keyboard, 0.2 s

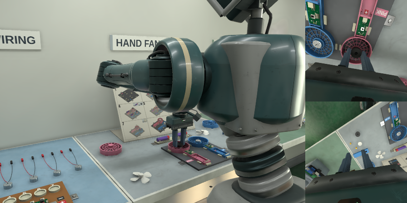R 469 186 1060, 0 100 0, -95 0 -31, 32. L 115 382 946, 0 100 1, -84 0 -54, 31. Base. Camera 417, 0 21 98, 100 -1 0

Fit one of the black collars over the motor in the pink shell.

L> d1 r4 x4
